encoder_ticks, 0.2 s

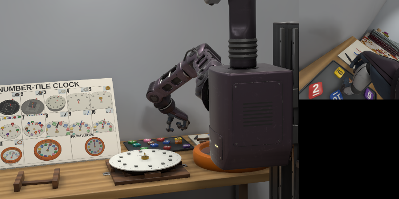R joints 39 106 -83 67 83 -73 142, 88 -728 824, 5 -23 -97, -98 -21 0, 18, tips 13 18 91, 14 61 92, 5 36 62, -8 34 55, -18 33 50. Torso joints 562. Base. Camera 391 1105 1276, -11 -98 -17, -99 12 -4
2488,3258,1104,2810,2994,1218,3662,18,13,18,91,14,61,92,5,36,62,-8,34,55,-18,33,50,562,0,0,2048

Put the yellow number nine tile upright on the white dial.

2475,3195,1104,2699,3027,1187,3693,18,13,18,91,14,61,91,5,36,62,-8,34,55,-18,33,50,562,0,0,2048
